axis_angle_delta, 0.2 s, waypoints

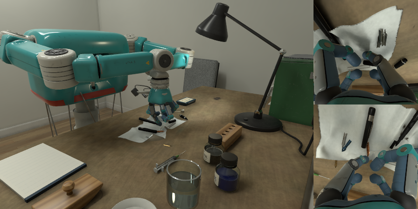R 515 -7 41, 0 0 -100, 27 96 0, 7, tips 0 0 123, 19 0 91, 0 20 91, -19 0 91. L 459 85 13, 24 0 -97, -68 71 -17, 6, tips 0 0 123, 20 0 91, 0 -19 91, -19 0 91. Camera 930 -500 315, -63 72 -31, 75 66 -1

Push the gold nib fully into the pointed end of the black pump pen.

right position: 0.0 0.0 0.0; rotation: -0.20 0.04 -0.98 0.3; gripper: 0.6; thumb: 0.0 0.0 -0.1; index: 0.0 0.0 0.0; middle: 0.0 0.0 0.0; ring: 0.0 0.0 0.0
left position: -0.3 0.4 2.2; rotation: 0.80 -0.57 0.18 0.6; gripper: 0.6; thumb: 0.0 0.1 0.1; index: -0.1 0.0 0.0; middle: 0.0 -0.1 0.0; ring: 0.1 0.0 0.0
